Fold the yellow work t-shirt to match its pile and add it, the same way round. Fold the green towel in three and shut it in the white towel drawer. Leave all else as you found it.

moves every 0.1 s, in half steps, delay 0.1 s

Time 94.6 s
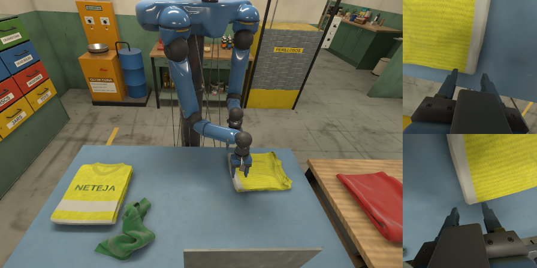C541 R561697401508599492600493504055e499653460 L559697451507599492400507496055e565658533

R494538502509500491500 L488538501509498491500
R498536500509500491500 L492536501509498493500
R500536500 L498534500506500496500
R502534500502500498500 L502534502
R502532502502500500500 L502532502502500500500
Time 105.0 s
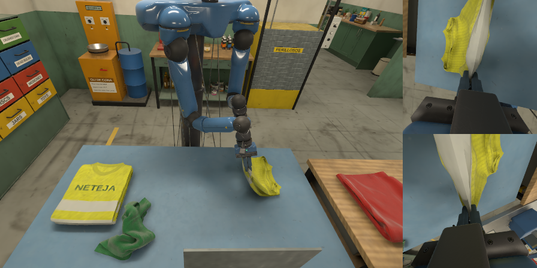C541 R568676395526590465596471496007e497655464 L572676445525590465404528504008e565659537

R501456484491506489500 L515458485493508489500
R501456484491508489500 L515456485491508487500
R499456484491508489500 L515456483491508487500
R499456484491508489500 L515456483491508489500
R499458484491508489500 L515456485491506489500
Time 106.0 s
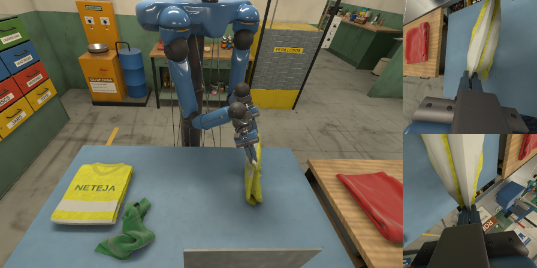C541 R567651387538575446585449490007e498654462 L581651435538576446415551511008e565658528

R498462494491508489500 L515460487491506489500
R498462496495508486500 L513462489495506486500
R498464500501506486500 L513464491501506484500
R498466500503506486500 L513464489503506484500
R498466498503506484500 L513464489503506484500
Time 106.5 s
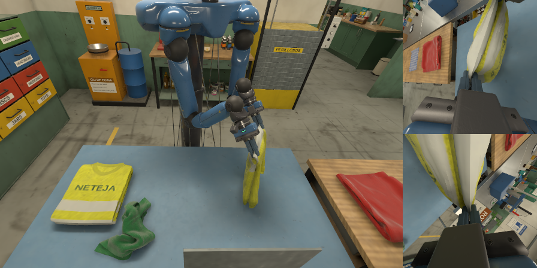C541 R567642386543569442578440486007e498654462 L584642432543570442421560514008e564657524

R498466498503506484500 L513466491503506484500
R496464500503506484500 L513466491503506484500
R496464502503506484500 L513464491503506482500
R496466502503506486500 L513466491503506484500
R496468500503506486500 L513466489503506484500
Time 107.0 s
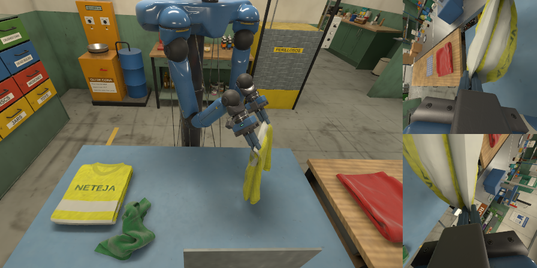C541 R566632386549564441567429480007e499653460 L588633429550564441433571521008e564655517

R496468500503506484500 L513468489503506484500
R494468500503506484500 L513468491503506484500
R494466502503506484500 L513468491503506484500
R494466502501506484500 L513466491501506484500
R494468502501506486500 L513468491503506484500
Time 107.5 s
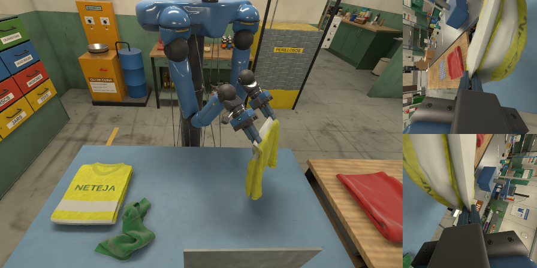C541 R564623386556557439553420474007e499653458 L592623426556558440446580527008e563653510

R494470502503506486500 L513468491503506484500
R494470502503506484500 L513470491503506484500
R492470503503506484500 L513470491503506484500
R492470505503504484500 L513470493503506484500
R492472505503504484500 L511472493503506484500
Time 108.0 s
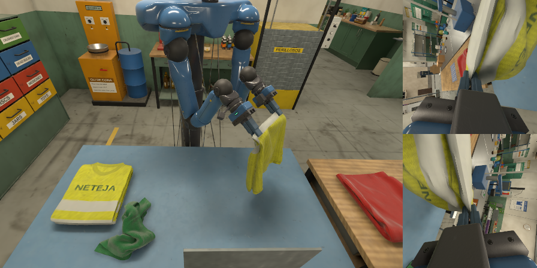C541 R563615387560551438541414469007e499652456 L596615423560552438459585532008e564651506

R492474505503506486500 L511474493503504484500
L508482495501502490500
R498494502
hold
R500498500500500498500
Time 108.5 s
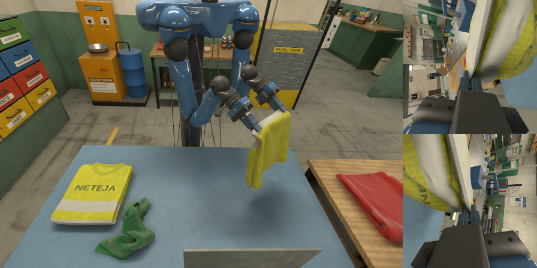C541 R562611387562547437533412467007e499652456 L598611422562547438467588534008e564650503

hold
hold
hold
hold
hold
hold
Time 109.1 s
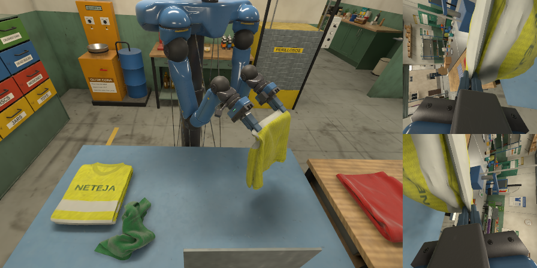C541 R562611387562547437533412467007e499652456 L598611422562547438467588534008e564650503

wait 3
B499498498
B496495494
B493491490
B490486485
B487482480
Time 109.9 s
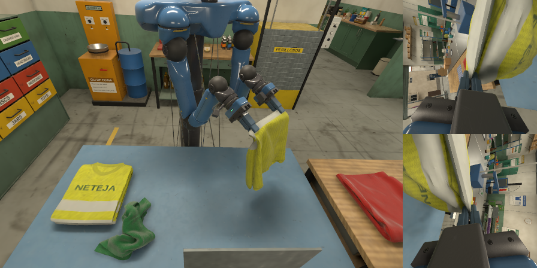C541 R558611387561547436533412466007e495652456 L594611421561547437467588534008e561650502

B484479475
B482475471
B480472467
B477470464
B474467461
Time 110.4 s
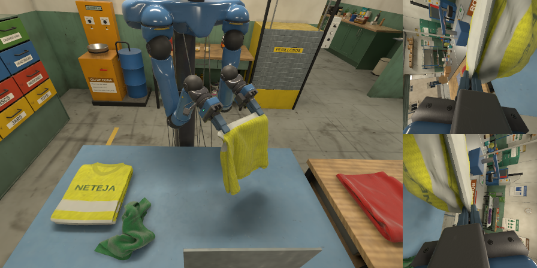C541 R527611383554547430529412463007e472652459 L567611414554547431471588537008e542650498

B473464458
B471463456
B470461454
B469460452
B469460452
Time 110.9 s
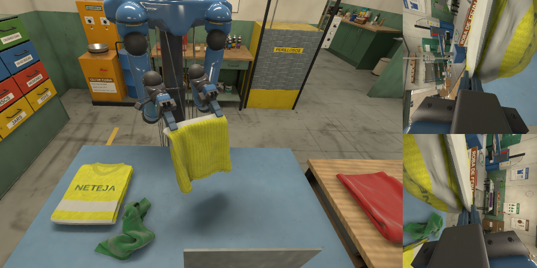C541 R477611385542547422522412459007e436652469 L522611409542547423478588542008e512650496

B468460451
B469459451
B470460453
B470461454
B471462455
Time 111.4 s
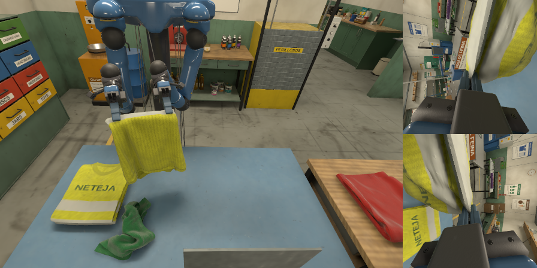C541 R422611397527547416514411456007e398652486 L470611412527547416486588545008e477650499

B473464457
B475467461
B476469464
B479472467
B481475470
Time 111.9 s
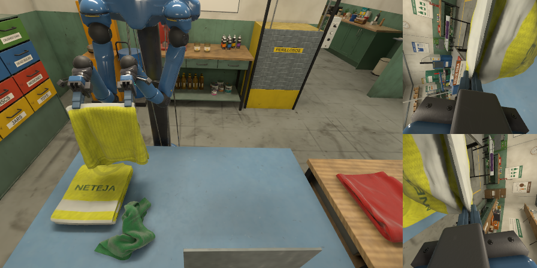C541 R378611415513546412507411454007e368652507 L427611422514547413493588547008e448650508

B484479475
B487482480
B491486484
B493490488
B496495494
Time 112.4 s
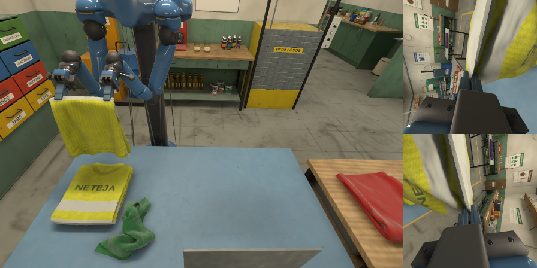C541 R354611429505546412502411454007e353652522 L404611431505547412498588547008e433650514

hold
hold
hold
hold
hold
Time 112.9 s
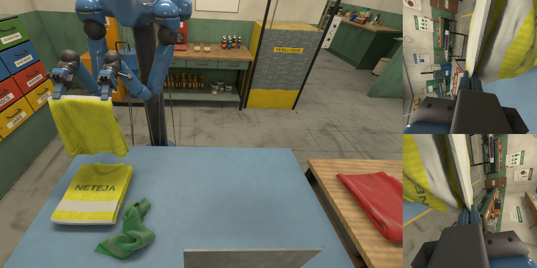C541 R352611430504547412502412453007e351652523 L402611432504547412498588547008e431650515

hold
hold
hold
hold
hold
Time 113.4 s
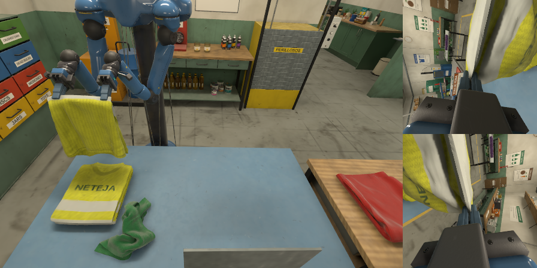C541 R351611431504547412502411454007e351652523 L402611432504547412498588547008e431650515

hold
hold
hold
hold
hold
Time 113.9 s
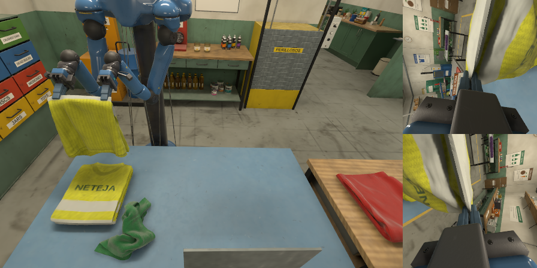C541 R352611430504547412502411454007e351652523 L402611432504547412498588547008e431650515

hold
hold
hold
hold
hold
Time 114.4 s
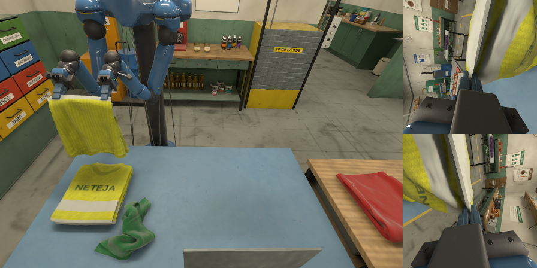C541 R352611430504547412502412453007e351652523 L402611432504547412498588547008e431650515

hold
hold
hold
hold
hold
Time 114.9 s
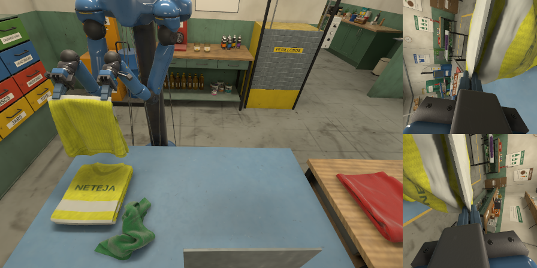C541 R352611430504547412502411453007e351652523 L402611432504547412498588547008e431650515

hold
hold
hold
hold
hold
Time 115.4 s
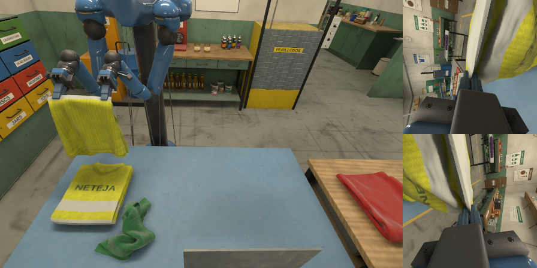C541 R352611430504547412502411453007e351652523 L402611432504547412498588547008e431650515

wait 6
R505512512502500500500 L505512512
R510526519 L510526521502502500500
R512530519502500500500 L510528521504502500500
R509528517504500500500 L509528517
R507526511 L507528509502500500500
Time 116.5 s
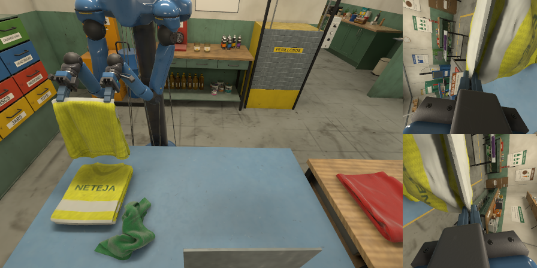C541 R353616433504548412502412452007e352654529 L403616435504548413498588548008e435652519

R504526504504502500500 L504526504504500500500
R502526498506502500500 L502524498506500500500
R499524492504500500500 L499524492506502500500
R499522484504500500500 L501522484504502500500
R500520478506500500500 L500520480504500500500
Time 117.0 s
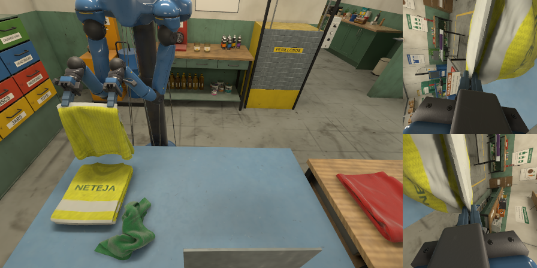C541 R354623434503551414502414449007e352656534 L404623436503552415498585552008e438654522

R502518474506500500500 L502520474506500500500
R502520472506500500500 L502520470506500500500
R502522470506500501500 L502522470506500500500
R502522470506500501500 L500522472506500500500
R502524474506500500500 L502524474508500499500
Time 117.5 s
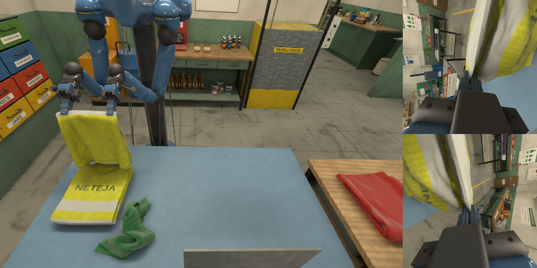C541 R355629426503557418502418444007e352654529 L404629428503556417498583556008e439653519

R500526476508500499500 L502526474510502501500
R500526474510500499500 L502526472510502501500
R500528472510500501500 L502528472510500499500
R502530472510500501500 L502530472510500499500
R502530472510500499500 L500530472510500499500
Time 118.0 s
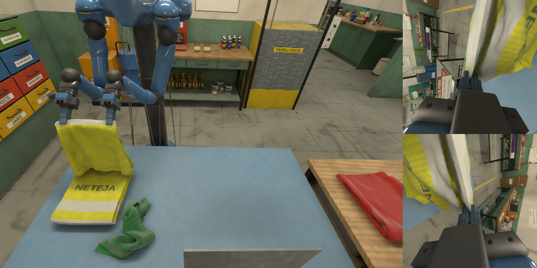C541 R355637419503563423502422437007e353653524 L405637420503563423498577563008e439652515

R500530472510500499500 L502530470510500499500
R500530470510500501500 L500532470510500501500
R500532470510500501500 L501532468510500501500
R501532468508500499500 L501532466510500501500
R501534468510500499500 L501534466510500499500
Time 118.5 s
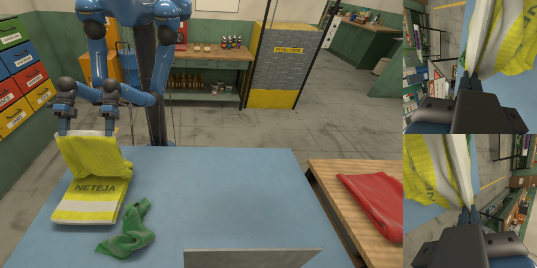C541 R355646410503571429503429430007e353650517 L405646411503570429497571570008e438650509

R499536468510500501500 L499536466510500499500
R499536466510500501500 L499536466510500501500
R499536466510500501500 L501536466510500501500
R501536466510500501500 L501536464510502499500
R501538466508500499500 L501538462510502499500
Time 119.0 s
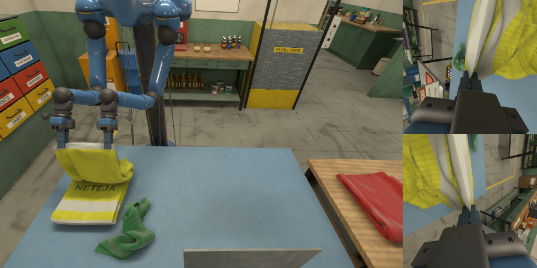C541 R355656400503577436503436423007e353645510 L405656401503577436497564577008e437646502

R501538464508502499500 L501540460510500501500
R499536464510502501500 L501536464510500501500
R500522478 L500522478
hold
R500498504
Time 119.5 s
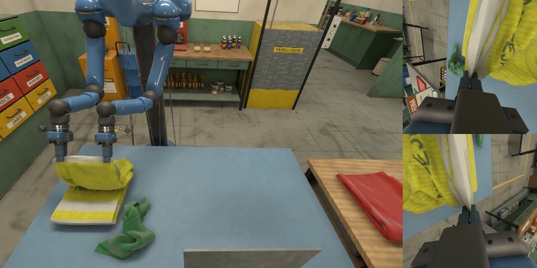C541 R355666391502582443503443418007e353640502 L405666391502582443497557582008e436642494

hold
hold
hold
R500500498
R500498498
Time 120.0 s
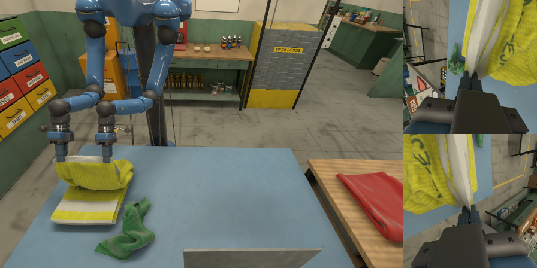C541 R355666392502582443503443418007e353640502 L405666392502582442497558582008e436642495

hold
hold
hold
hold
hold
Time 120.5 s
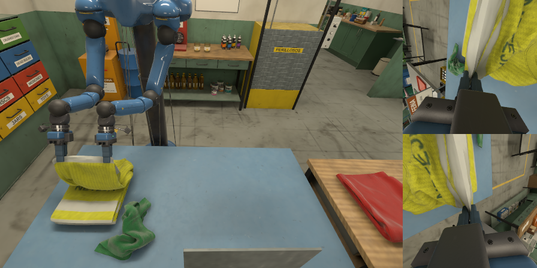C541 R355666391502582443503443418007e353640502 L405666392502582442497558582008e436642495

hold
hold
R500500502 L500498504 B501500500
R500500506 L500498506 B502500500
R501498508 L501500508 B503500500
R503498508 L503500510 B505500500
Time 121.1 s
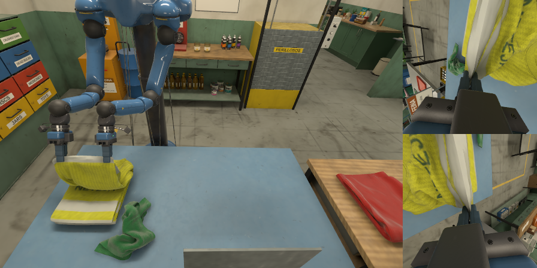C541 R355666391502582443503443418007e353640502 L405666392502582442497558582008e436642495

R503500512 L503500512 B506500500
R501502514 L501502512 B507500500
R501502516 L501500516 B508501500
R501500518 L502498520 B509501500
R502498520 L502500520 B510500500
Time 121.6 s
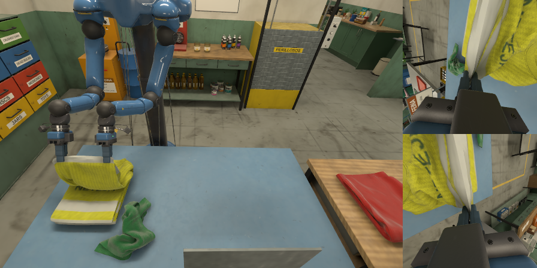C541 R355666391502582443503443418007e353642501 L405666392502582442497558582008e437644494

R502500524 L504500522 B511500500
R502500524 L502500524 B512501500
R502500524 L502500526 B513501500
R504500526 L504500526 B513500500
R504500528 L504500528 B514500500
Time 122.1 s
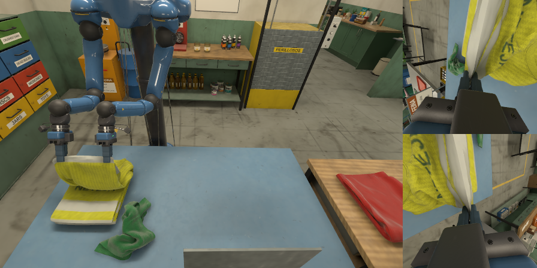C541 R355666391502582442503442418007e353646500 L405666392502582442497558582008e438647492

R502500530 L502500530 B515501500
R501498532 L503498532 B515501500
R503500532 L503500532 B515501500
R505500532 L505500532 B516500500
R503498532 L505500532 B517500500
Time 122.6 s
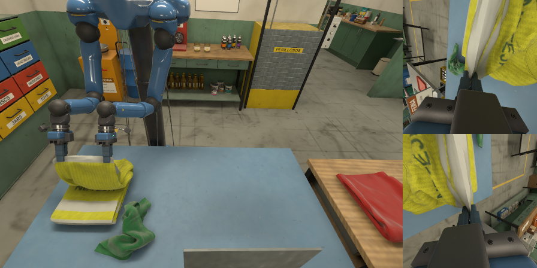C541 R355666392502582443503443418007e352649499 L405666392502582442497558582008e439650490

R503500532 L503500532 B517501500
R503500532 L501500532502500500500 B516501500
R505500534 L503500534 B516501500
R505498534 L505500534 B516500500
R503500534 L505498534 B517501500
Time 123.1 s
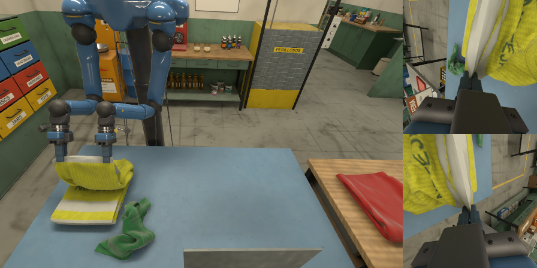C541 R355666391502582443503442418007e351653497 L405666392502582443497557582008e440654487

R503500532 L503498532 B516501501
R502500530 L502500530 B516501500
R502500530 L504500530 B515500500
R502498530 L502500530 B515500500
R502500528 L502500528 B514500500
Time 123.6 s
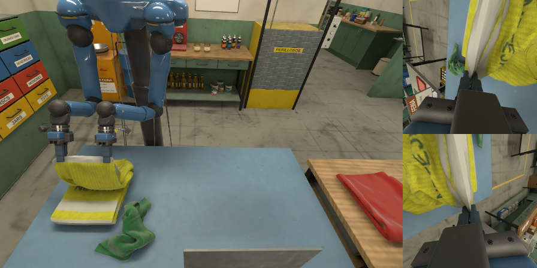C541 R355666391502582442503442418007e350655495 L405666392502582443497557582008e442655485

R502500526 L502498528 B513501500
R502500526 L502500526 B512501500
R502498524 L504500522 B511501500
R504498522 L504500522 B510500500
R502498520 L502498520 B510500500
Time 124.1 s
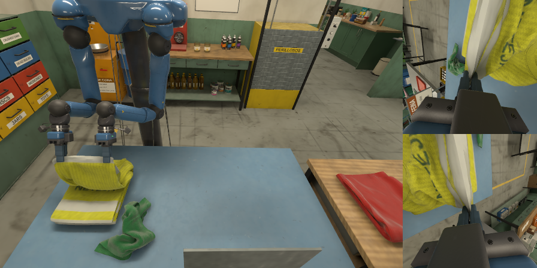C541 R355666391502582443503442418007e349657495 L405666392502582443497557582008e444657483

R501500518 L501498518 B509500500
R501500516 L501500516 B508500500
R501500512 L501500512 B506500500
R501498512 L501500512 B505501500
R503498510 L501500510 B504501500
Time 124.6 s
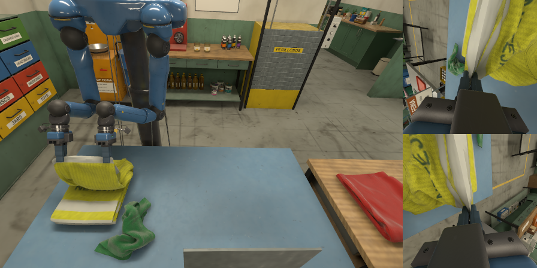C541 R355666391502582443503443418007e349658494 L405666391502582443497557582008e445657481

R503498508 L503498508 B503500500
R500500504
hold
hold
hold
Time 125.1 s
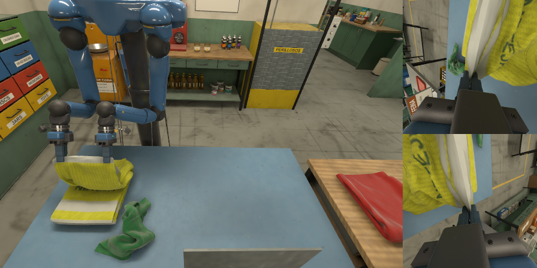C541 R355666391502582443503443418007e349658494 L405666392502582443497557582008e445658481

hold
hold
hold
hold
hold
R499506486504500500500 L499506486504500500500
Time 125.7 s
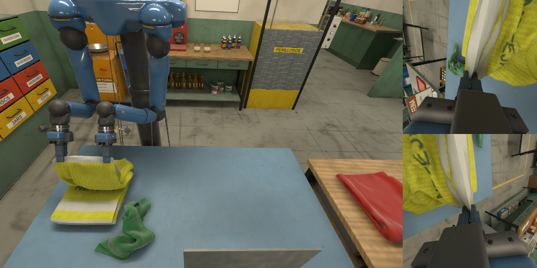C541 R355666391502582443503443418007e349658494 L405666392502582443497557582008e445658481

R500514470508500499500 L500514470508500501500
R499518462510500501500 L501518462510500501500
R499518462510500501500 L499518462512500499500
R499518464510500499500 L499518464512500499500
R497518468510500499500 L499518468510500501500
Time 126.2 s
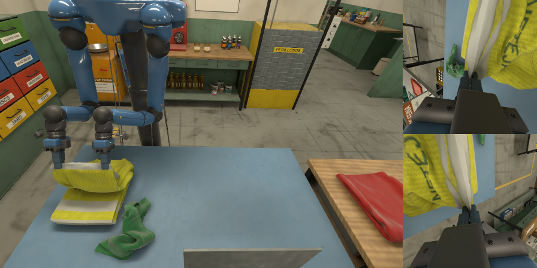C541 R355669384502586448503448414007e349656485 L405669384502586449497551586008e442656474

R498518470510500501500 L500518470508500501500
R500518472510500501500 L500518470510500501500
R500518472510500501500 L500520470510500501500
R500520470510500499500 L500522470510500501500
R500522470510500499500 L500522472510500499500
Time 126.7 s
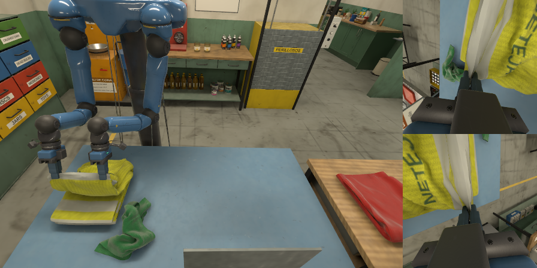C541 R355675375501590457504457410007e349652474 L405675375502590457496543590008e439653465

R500522472508500501500 L500520472510500499500
R500522474508500501500 L500522474508500501500
R500524476508500499500 L502524474508500501500
R500526474508500499500 L502526474508500501500
R500526474510500501500 L500526474510500499500
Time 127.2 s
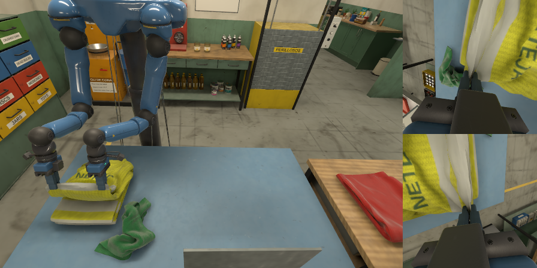C541 R355682367501594465504465406007e350648464 L405682367501594465496535594008e437649457

R500526476510500501500 L500526474510500499500
R500526478508500499500 L500526476508500501500
R500526478508500499500 L500526478508500501500
R500524480508500501500 L500524480510500501500
R501522482508500501500 L501524482510500499500
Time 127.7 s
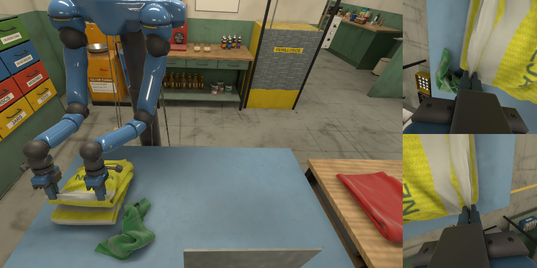C541 R355690360501597474504474404007e350642455 L405690360501596474496526596008e435645448

R501522484508500499500 L501524484508500499500
R501522484508500499500 L501522484508500501500
R501522484506500500500 L501520484506500501500
R501520484504500500500 L501520486506500500500
R501520486504500502500 L501520488506500500500
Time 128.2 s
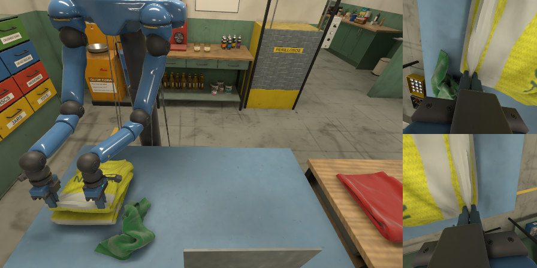C541 R355696355501598481504481402007e350634446 L405696355500598481496519598008e434639441

R501520488506500501500 L501520488506500500500
R501518490506500500500 L501520490506500501500
R499518490506500500500 L501518490504500502500
R499516492 L499516492504500500500
R500508496502500500500 L500510496504500500500
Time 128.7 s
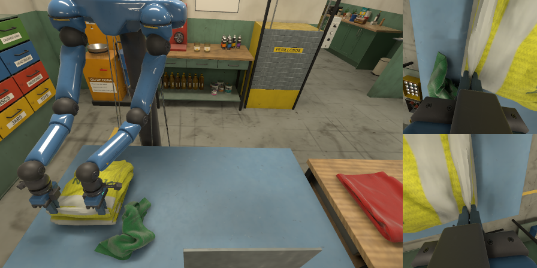C541 R355702352501599487504487401007e351625437 L405702352500599486496514599008e432634434

hold
hold
hold
hold
hold
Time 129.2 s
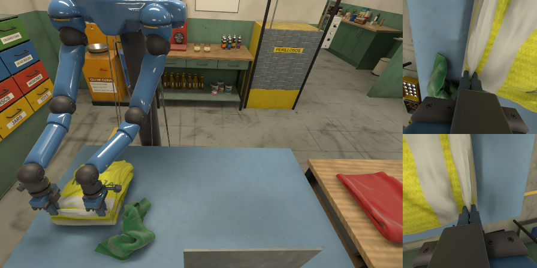C541 R355703351501599488504488401007e351622435 L405703351500599488496512599008e432632432

hold
L502500500
hold
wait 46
R500502500500500500521 L500502500500500500521
R500506500 L500506500
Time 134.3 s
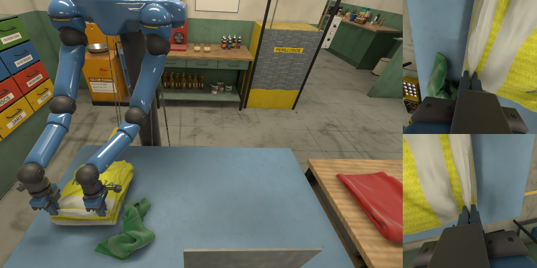C541 R355703351501599488504488401007e351622435 L405703351500599488496512599008e432632432

R500506498
L500504500
R502502500
R502502498 L500500498
R501498494498500502500 L500498496498500500500
